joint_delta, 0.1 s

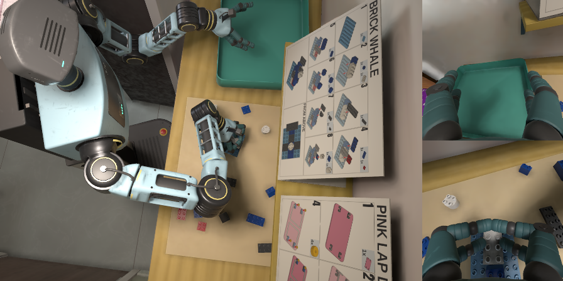R joints 77 32 -112 111 -144 95 42, 468 -183 64, 49 -45 -75, -67 -74 1, 0, tips 19 -6 104, 19 4 103, -19 18 109, -19 -18 109. L joints 17 3 -14 125 -5 -80 82, 577 155 277, 88 -7 -47, -22 -93 -28, 112, tips 19 66 131, 19 -66 131, -19 -66 131, -19 66 131. Torso joints 730. Base. Camera 308 -390 1147, 5 22 -97, 96 -27 -1

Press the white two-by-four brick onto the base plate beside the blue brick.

R497503481514472478487500t500498502i500501501m500491494r500510494 B500500500
